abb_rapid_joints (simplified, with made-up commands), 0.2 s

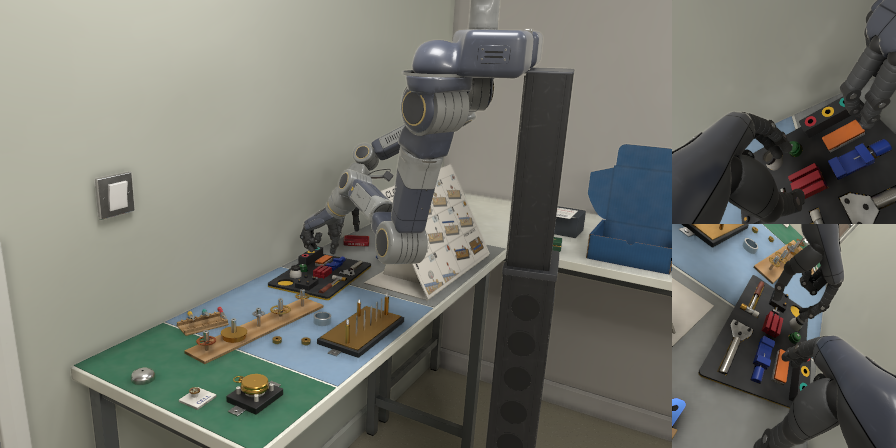R joints 71 71 -117 79 117 -47 -83, 426 -282 89, 0 0 -100, 29 96 0, 95, tips 15 -8 124, 24 102 125, 6 102 125, -10 40 66, -21 39 59. L joints -35 18 -16 80 -18 -66 53, 436 -117 90, -1 -15 -99, -100 9 0, 44, tips 15 -17 124, 24 -76 125, 7 -76 125, -10 -40 66, -21 -39 60. Torso joints 771. Base. Camera -159 1393 666, 33 -90 -30, -94 -35 2
T_ROB_R: MoveAbsJ [71.2,70.6,-117.0,78.7,116.9,-47.2,-83.1], v10, fine, tool0;
T_ROB_R: g_MoveTo 95.3;
T_ROB_R: Set_thumb [14.6,-8.2,124.2];
T_ROB_R: Set_index [23.8,102.0,125.3];
T_ROB_R: Set_middle [6.3,102.2,125.3];
T_ROB_R: Set_ring [-10.0,40.0,65.9];
T_ROB_R: Set_little [-21.2,38.7,59.4];
T_ROB_L: MoveAbsJ [-35.4,17.6,-16.2,80.1,-17.7,-66.0,52.8], v10, fine, tool0;
T_ROB_L: g_MoveTo 44.3;
T_ROB_L: Set_thumb [15.2,-17.1,124.3];
T_ROB_L: Set_index [23.7,-76.3,125.1];
T_ROB_L: Set_middle [6.8,-76.5,125.2];
T_ROB_L: Set_ring [-9.7,-40.4,65.6];
T_ROB_L: Set_little [-21.4,-39.0,59.6];
Set_torso [770.9];
Set_base [0.0,0.0,0.0];

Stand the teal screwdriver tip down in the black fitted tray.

T_ROB_R: Set_thumb [14.7,-8.3,124.4];
T_ROB_R: Set_index [23.7,101.7,125.4];
T_ROB_R: Set_middle [6.3,101.5,125.3];
T_ROB_R: Set_ring [-10.0,40.0,66.0];
T_ROB_R: Set_little [-20.9,38.8,59.4];
T_ROB_L: MoveAbsJ [-35.4,17.6,-16.2,80.0,-17.7,-66.0,52.8], v10, fine, tool0;
T_ROB_L: g_MoveTo 49.7;
T_ROB_L: Set_thumb [14.2,-10.1,125.3];
T_ROB_L: Set_index [21.7,-85.3,127.1];
T_ROB_L: Set_middle [5.8,-67.5,122.2];
T_ROB_L: Set_ring [-9.7,-40.4,65.1];
T_ROB_L: Set_little [-21.2,-39.0,59.7];
Set_base [0.0,0.1,0.0];
